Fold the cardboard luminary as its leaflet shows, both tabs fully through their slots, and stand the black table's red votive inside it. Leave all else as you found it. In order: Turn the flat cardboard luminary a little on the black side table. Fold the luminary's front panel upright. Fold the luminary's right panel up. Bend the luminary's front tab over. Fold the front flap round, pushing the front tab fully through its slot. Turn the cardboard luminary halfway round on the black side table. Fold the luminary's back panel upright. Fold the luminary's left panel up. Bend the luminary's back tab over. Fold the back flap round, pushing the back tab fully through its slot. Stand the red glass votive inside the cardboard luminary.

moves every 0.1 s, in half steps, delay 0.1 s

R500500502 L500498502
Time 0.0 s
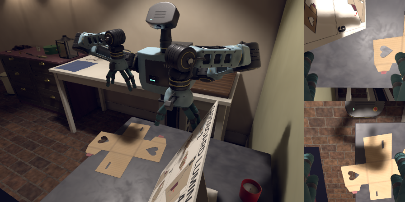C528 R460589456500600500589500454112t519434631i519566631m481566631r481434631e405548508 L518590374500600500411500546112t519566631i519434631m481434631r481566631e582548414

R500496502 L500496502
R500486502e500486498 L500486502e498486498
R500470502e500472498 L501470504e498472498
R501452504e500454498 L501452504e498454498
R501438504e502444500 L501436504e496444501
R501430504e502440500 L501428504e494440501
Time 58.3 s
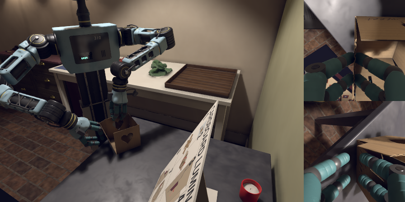C528 R437629407552580531568440541013t519486631i519515631m481514631r481486631e340573421 L456617428483598487550497413000t518506630i519495630m481494630r481505630e515543490

R495500493500470500500
R495500495500470500500
R495500495500470500500
R494498499500466500500
R491498506500464500500
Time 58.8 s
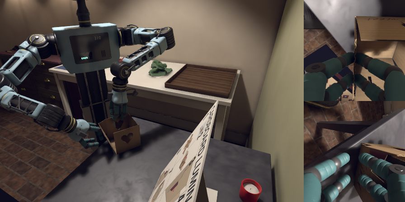C528 R436630406545580541559439554012t519486631i519514631m481514631r481486631e345573420 L456617428483598487550497413000t518506630i519495630m481494630r481505630e515542490

R489498516498472500500
R488500525
R491500530498496500500
R496500533500504500500
R506500531500514500500
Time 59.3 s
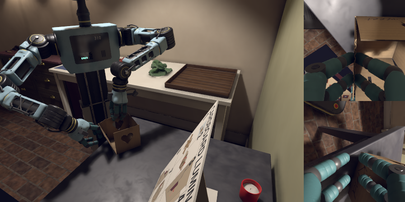C528 R434629409538580547549440563012t519486631i519514631m481514631r481486631e347573419 L456617428483598487550497413000t518506630i519495630m481494630r481505630e515542490

R511500528502520500500
R512500520502518500500
hold
R503500506500506500500
hold
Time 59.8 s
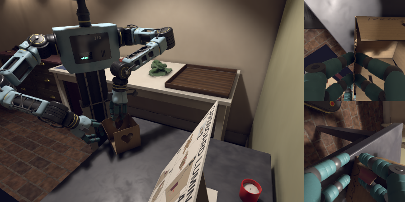C528 R435629413542580544555439557012t519486631i519514631m481514631r481486631e343574421 L456617428483598487550497413000t518506630i519495630m481494630r481505630e515543490

R502498502
Lt500487494m500527482
hold
R502500502500498500500
R506500499500490500500
R512500498500482500500e533496490 L501510504
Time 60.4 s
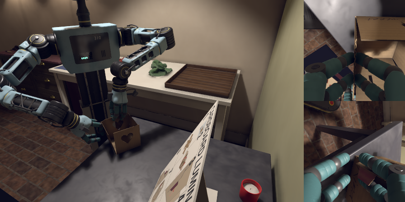C528 R435629413542580543556440557012t519486631i519514631m481514631r481486631e343574421 L456617428483598487550497413000t518506630i519495630m481494630r481505630e515543490

R518500497500476500500
R521500494500472500500
R521498494500466500500 L501510504498500500500
R521498492500462500500 L499510506498500498500
R519498492498460500500
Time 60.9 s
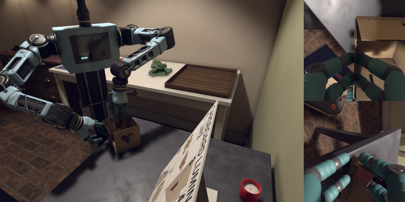C528 R438629412536579549546439564012t519486631i519514631m481514631r481486631e351574419 L456617428484598487550497413000t518506630i519495630m481494630r481505630e515542490

R519500492498462500500 L497510507497500496500
R522500488 L499510506496500499500
R524500485500488502500m500501500 L499510506496500499500
R522500486500504502500i500500499 L499510506
R516500489500516500500
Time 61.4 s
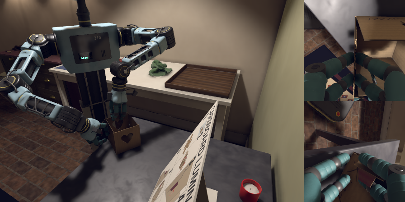C528 R442629410525580555532439573012t519486631i519514631m481513631r481486631e363573418 L456617429485598484550494413000t518506630i519495630m481494630r481505630e515542490

R513500491498524500500
R509500494498528500500
R507498497500532500500i500501500
R507498497500536500500
R506498499500538500500
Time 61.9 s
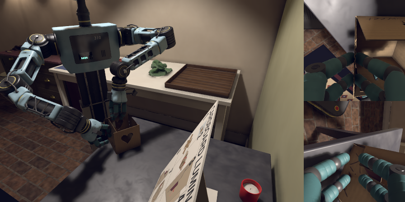C528 R444629408531580551542440568012t519486631i519514630m481514631r481486631e361574418 L456617429485598484549493413000t518506630i519495630m481494630r481505630e515542490

R506500499500538500500 L502510500502500500500
R506500499500536500500i500501501 L504510497504500501500
R503500495500532500500m500501500e472498501 L505510495509500504500
R501500496500528500500 L505510493509500506500
R497500496500526500500 L505510493509500506500
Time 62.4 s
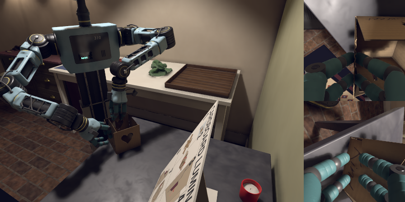C528 R446629408543580542557440556012t519486631i519514631m481514631r481486631e355575419 L456617428484598485549495413000t518506630i519495630m481494630r481505630e515542490

R496500499500530500500m500500501 L505510495509500504500
R494500499500534498500m500499500 L504510497
R494498501500536498500m500499500
R497498505502534498500
R499500506502532500500 L502510502502500502500
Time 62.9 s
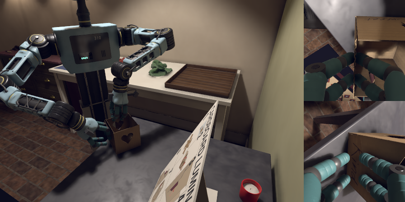C528 R445629407550580532567440544012t519486631i519514631m481514631r481486631e348574419 L457617427482598490550501413000t518506630i519495630m481494630r481505630e514543489

R501500506500528500500i500501500
R503500506500522500500i500501500
R503500504500516500500
Ri500503501
R502500502
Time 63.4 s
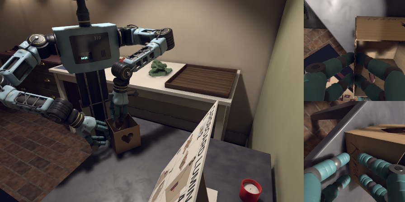C528 R445629407556580523573440531010t519486631i519512630m481514631r481486631e343574421 L457617427481598491550501413000t518506630i519495630m481494630r481506630e514544489

R489500496i500504502
R477500488i500505502
R477500488i500505502
R482500491i500501500
Ri500499500
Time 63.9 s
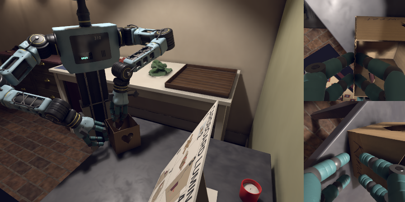C528 R442629406556580522574440529013t519486631i519515632m481514631r481486631e341574421 L457617427481598491550502413000t518506630i519495630m481494630r481506630e514544489

Ri500498499
hold
hold
R493490497 L501504504t500493497i500513493m500514493r500486493
R482480493 L501498504t500499500i500499500m500499500r500499500
R466466494e469474500 L501496504t500502500i500498500m500498500r500502500
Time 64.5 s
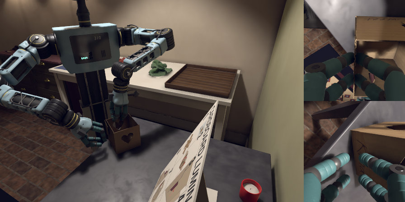C528 R441629405556580522574440530012t519486631i519514631m481514631r481486631e340573421 L457617427481598491550502413000t518507630i519494630m481494630r481506630e514544489

R453458499 L500492502t500504500i500496500m500496500r500504500
R439454514 L499478504t500512500i500490500m500490500r500512500
R430456526 L501460506500498500500t500526500i500475500m500475499r500526499
R428464540 L514442512500490498500t500531501i500467500m500467500r500534500
R432472550 L532430516500478498500t500530500i500468500m500468500r500532500e519462525
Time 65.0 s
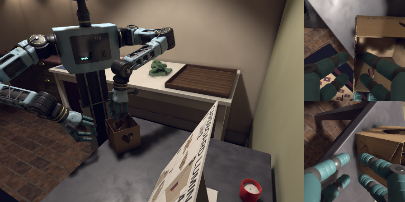C528 R431621406556580522574440529012t519486631i519514631m481514631r481486631e331568423 L457614427481598491550502413029t518524631i519479631m481478631r481521631e515543490

R442482550 L553422524502464498500t500518500m500479500e531454543
R455488543 L573420533502452498500t500509500e537452556
R473494530 L591428542504438497500i500495500e544460571
R487496519 L605438547504428497500e546464583
R496498509 L614450552506420497500e543472586
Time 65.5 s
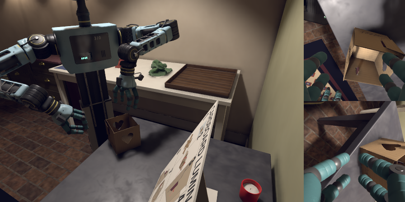C528 R421618413556580522574440530012t519486631i519514631m481514631r481486631e320562428 L469599432486598487572501430079t518548631i519453631m481453631r481547631e521534498

L618460553506416497500e539480588
L620470555507414497500e534488585
L618480555507414497500e530494584
L618490553508414499500e525502577
L616502553508414499500e520504572
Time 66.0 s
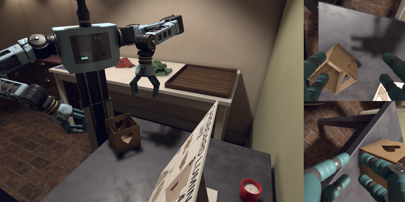C528 R421618414556580522574440530012t519486631i519514631m481514631r481486631e319561429 L491593441495599485598502478080t518548631i519452631m481452631r481548631e529531515

L616510551506412499500
L614516552506412499500
L612522552506412501500
L612528552506412501500
L610534552506412501500
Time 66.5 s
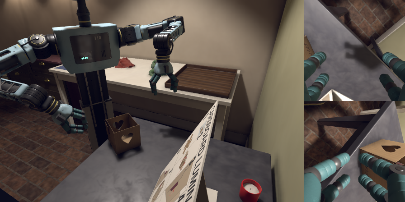C528 R421618414556580522574440530012t519486631i519514631m481514631r481486631e319562429 L513595450502599489594502535080t518548631i519452631m481452631r481548631e532533529

L610536552506414501500
L607540551507414503500e503516536
L607542551507414503500
L605542549505414503500
L605544549505414503500
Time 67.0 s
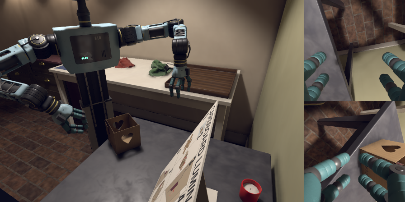C528 R421618414556580522574440530012t519486631i519514631m481514631r481486631e320562429 L535602460505600495559501581080t518548631i519452631m481452631r481548631e534537538

L605544551503414504500
L605542551503414504500
L605540551501414504500
L603536550501414504500
L598532546501418504500e499504496
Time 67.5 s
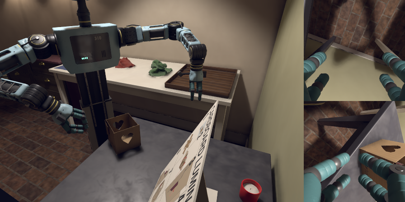C528 R421618414556580522574440530012t519486631i519514631m481514631r481486631e319562429 L555611469502600499506500600080t518548631i519452631m481452631r481548631e534541542

L590526544501424504500
L574520535500438502500
L556514528500452500500
L534508518500470500500
L518502511
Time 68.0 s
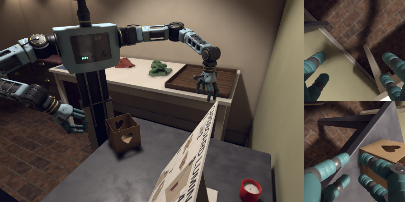C528 R421618414556580522574440530012t519486631i519514631m481514631r481486631e320562429 L571615476499600500462499593080t518548631i519452631m481452631r481548631e534542541

hold
hold
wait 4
R496498501 L494498501
hold
hold
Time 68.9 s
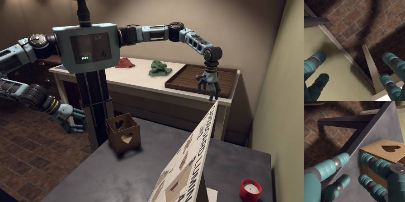C528 R421618414556580522574440530012t519486631i519514631m481514631r481486631e320562429 L572616477500600500458499591080t518548631i519452631m481452631r481548631e534542541

hold
hold
L498498500
B500504495
B501511487
B502519477
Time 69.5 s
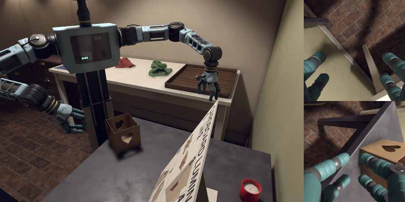C528 R420618414556580522574440529012t519486631i519514631m481514631r481486631e319561429 L572615475500600500459499591080t518548631i519452631m481452631r481548631e534542540

B502527467
B503535458
B504542450
B505548443
R500500502 B506553435
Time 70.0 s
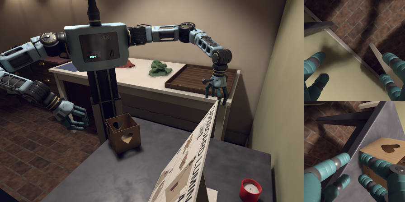C528 R421618419559580514578440518012t519486631i519514631m481514631r481486631e322561446 L579615459500600500472499596080t518548631i519452631m481452631r481548631e549542530

B507558429
R500500502 B508562424
B508565421
B509567419
B509568418
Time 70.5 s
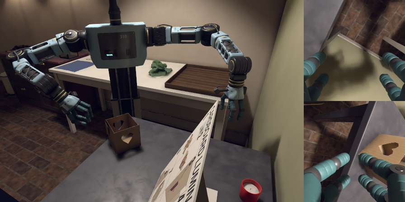C528 R422618428560580498580440498012t519486631i519514631m481514631r481486631e333561479 L586616426500600501498499600080t518548631i519452631m481452631r481548631e574542503

B509568417
B509567418
B509565421
B508562425
B507558429
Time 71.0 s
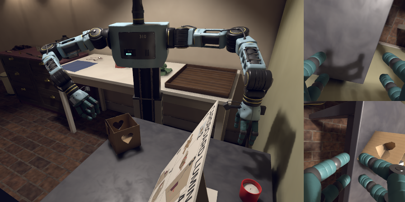C528 R427618438557580481576440475012t519486631i519514631m481514631r481486631e357562512 L584616388500600501526499596080t518548631i519452631m481452631r481548631e594542465

B506554435
B505548442
B504542449
B504535457
B503528466
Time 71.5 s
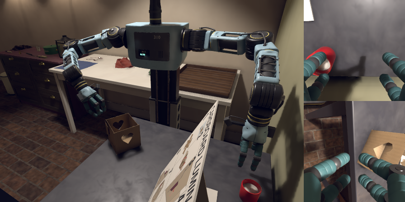C528 R433618443552580469569440460012t519486631i519514631m481514631r481486631e380561532 L575616362500600501546499589080t518548631i519452631m481452631r481548631e601542434

B502519476
B500511486
hold
hold
hold
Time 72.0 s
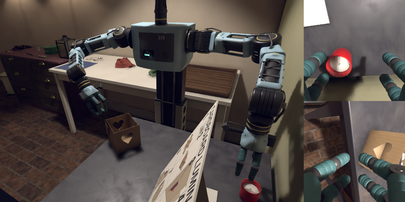C528 R434618445550580466566440455012t519486631i519514631m481514631r481486631e389561538 L571616355500600501552499586080t518548631i519452631m481452631r481548631e602542423

hold
hold
hold
hold
hold
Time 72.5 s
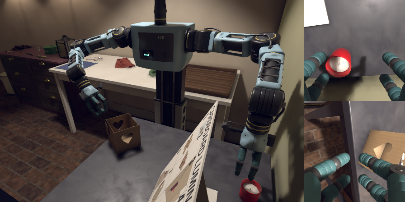C528 R434618445550580466566440455012t519486631i519514631m481514631r481486631e389561537 L571616355500600501551499586080t518548631i519452631m481452631r481548631e602542423

hold
hold
hold
hold
Lt500508500i500497500m500505500r500495500
Lt500510500i500494500
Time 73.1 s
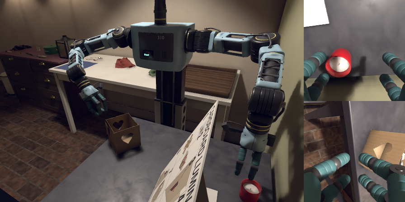C528 R434618445550580466566440455012t519486631i519514631m481514631r481486631e389561537 L571616355500600501551499586080t518548631i519452631m481452631r481548631e602542423

Lt500516497i500488498
Lt500519494i500488497
Lt500518494i500489497
Lt500514495i500489496
Lt500510496i500491497
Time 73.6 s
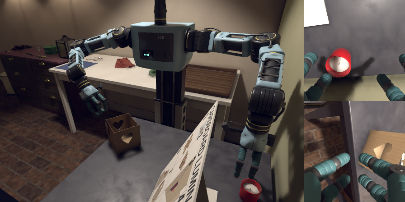C528 R434618445550580466566440455012t519486631i519514631m481514631r481486631e389561537 L571616355500600501551499586112t518572626i519439629m481457631r481543631e602542423

Lt500509496i500493498
Lt500508496i500495499
Lt500507496i500496499
Lt500507496i500496499
Lt500506496i500496499
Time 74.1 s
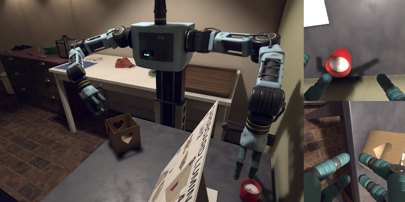C528 R434618445550580466566440455012t519486631i519514631m481514631r481486631e389561537 L571616355500600501551499586112t518585620i519430626m481457631r481543631e602542423

Lt500505497i500496499
Li500496499
L500498502i500496499
L497502494i500496499
L495504485i500496498
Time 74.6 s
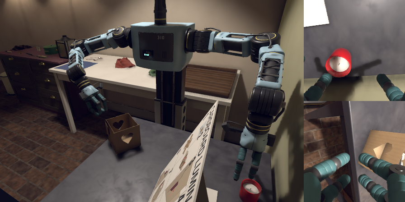C528 R434618445550580466566440455012t519486631i519514631m481514631r481486631e389561537 L571616355500600501551499586112t518591616i519424624m481457631r481543631e602542423

L490510471i500496498
L486516460498502500500i500496498
L486528458
L487540464i500497498
L494550477i500497498
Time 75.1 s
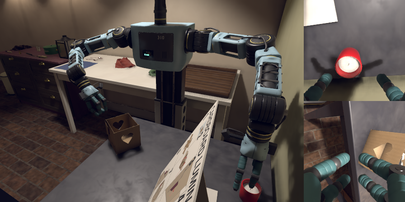C528 R434618445550580466566440455012t519486631i519514631m481514631r481486631e389561537 L569619349500600501552500585112t518591617i519419622m481457631r481543631e596543419

L496554489i500497498
L499548496i500498499
L500540500
L500526502i500498499
hold
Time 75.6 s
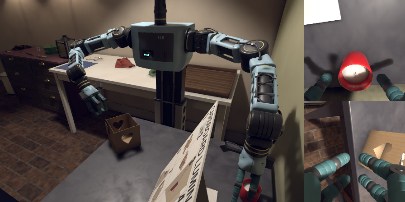C528 R434618445550580466566440455012t519486631i519514631m481514631r481486631e389561537 L568628346500600500552500585112t518591617i519416620m481457631r481543631e590548416

Li500498499
Li500498499
Li500498499
Li500498499
Li500497498m500507500r500492500
Lm500510500r500490500
Lm500508501r500492501
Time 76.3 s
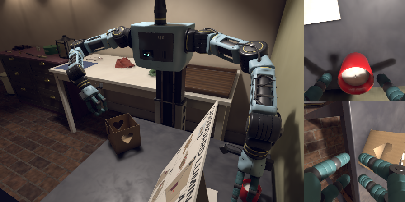C528 R434618445550580466566440455012t519486631i519514631m481514631r481486631e389561537 L568630346500600500552500585112t518591617i519411618m481458631r481542631e590548416

Li500499499m500507501r500493501
Lm500506501r500494501
Lm500507501r500494501
Lm500507501r500493501
Lm500508500
Lr500492500
hold
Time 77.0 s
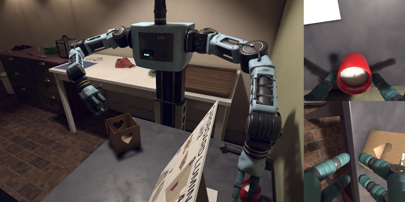C528 R434618445550580466566440455012t519486631i519514631m481514631r481486631e389561537 L568629346500600500552500585112t518591617i519410616m481467633r481534633e590548416

hold
L501482504
L499464506
L497440519
L497422535e541462523
L493410560500498500500e560458536
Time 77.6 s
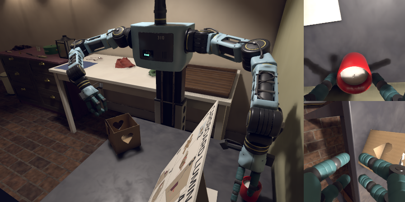C528 R434618445550580466566440455012t519486631i519514631m481514631r481486631e389561537 L568624347500600500552500585112t518591617i519410616m481467633r481534633e592547416

L487408584
L481408601500496500500
L475412613500496500500
L467416616502494500500
L459418618
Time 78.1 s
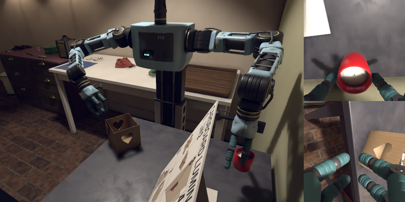C528 R434618445550580466566440455012t519486631i519514631m481514631r481486631e389561537 L565607363500600499551501586112t518591617i519410616m481467633r481534633e606541426

L451422617502494500500
L442424615
L431428611502494500500
L422432606502494500500
L411438598502494500500
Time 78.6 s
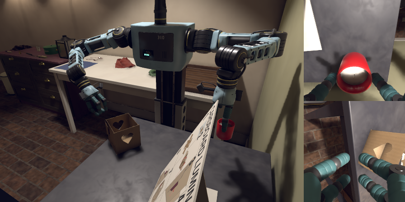C528 R434618445550580466566440455012t519486631i519514631m481514631r481486631e389561537 L555593384500600499548501588112t518591617i519410616m481467633r481534633e614541434

L399444592502494502500e468466469
L389454582502494502500e451454456
L382462575502492502500e435444449
L374470567502492500500
L368478558502492500500
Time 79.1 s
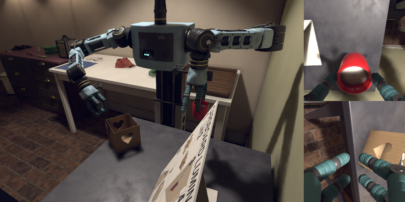C528 R434618445550580466566440455012t519486631i519514631m481514631r481486631e389561537 L535584400500600499544501590112t518591617i519410616m481467633r481534633e608535429

L363486550502494502500
L359494541500494502500
L356502535500494502500
L355510530500492502500e362468457
L354516526501492504500e355478466
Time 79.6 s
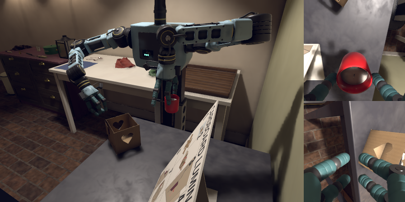C528 R434618445550580466566440455012t519486631i519514631m481514631r481486631e389561537 L509582408501600500539500592112t518591617i519410616m481467633r481534633e587525418

L353522522501492504500e355486477
L355526521500492502500e353498485
L357530519500492502500e355506495
L359536521498492502500e354516503
L362540522499492504500e360522512
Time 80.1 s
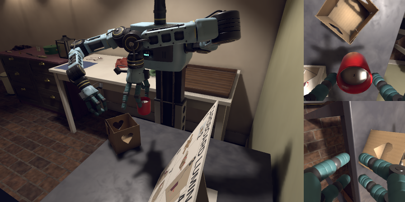C528 R433618445550580466566440455012t519486631i519514631m481514631r481486631e389561537 L482587412502600500534499594112t518591617i519410616m481467633r481534633e560523413

L373544526499492504500e371528518
L389544527e386530524
L417544524498494502500
L445540519
L472528511
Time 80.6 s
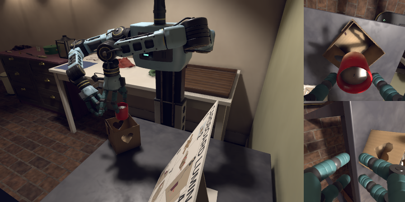C528 R433618445550580466566440455012t519486631i519514631m481514631r481486631e389561537 L460595416501600500530500595112t518591617i519410616m481467633r481534633e537527416

L487516507
hold
L500500502500500502500
hold
hold
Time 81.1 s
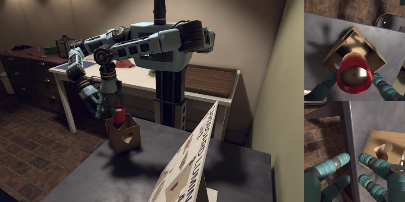C528 R433618445550580466566440456012t519486631i519514631m481514631r481486631e389561537 L457598417500600500529500596112t518591617i519410616m481467633r481534633e532529417

hold
L504498501
L508498500
hold
hold
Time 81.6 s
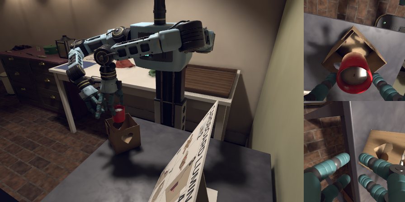C528 R433618445550580466566440455012t519486631i519514631m481514631r481486631e389561537 L457598417500600500529500596112t518591617i519410616m481467633r481534633e533529417

hold
hold
L502510502
L502522502
L502542500
